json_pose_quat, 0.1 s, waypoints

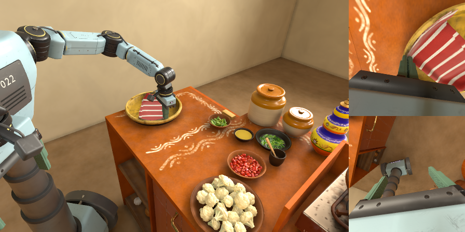R 331 -264 1148, 0 0 -100, 0 -100 0, 110. L 446 416 838, -1 -1 -100, -63 77 0, 2. Camera 631 -466 1486, -13 80 -59, 99 16 0
{"right": {"position": [0.331, -0.264, 1.148], "rotation": [0.000, 1.000, 0.000, 0.000], "gripper": 0.110}, "left": {"position": [0.446, 0.416, 0.838], "rotation": [0.006, 0.336, -0.942, 0.002], "gripper": 0.002}}

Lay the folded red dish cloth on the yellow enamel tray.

{"left": {"position": [0.451, 0.412, 0.842], "rotation": [0.005, 0.336, -0.942, -0.002], "gripper": 0.000}}
